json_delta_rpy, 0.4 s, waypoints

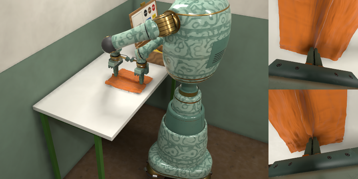R 259 164 25, -1 0 -100, 23 -97 0, 2. L 449 213 25, 1 0 -100, -24 97 -1, 2. Base. Camera -809 1352 1075, 57 -59 -57, -72 -69 0

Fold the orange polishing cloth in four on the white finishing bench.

{"right": {"position": {"x": -1.2, "y": -0.7, "z": 46.3}, "rotation": {"roll": 0.0, "pitch": -0.1, "yaw": 0.5}, "grip": 0.04}, "left": {"position": {"x": -1.2, "y": 0.8, "z": 46.5}, "rotation": {"roll": 0.0, "pitch": 0.5, "yaw": 0.5}, "grip": 0.00}, "base": {"forward": 0.0, "left": 0.1, "turn_left": 0.0}}
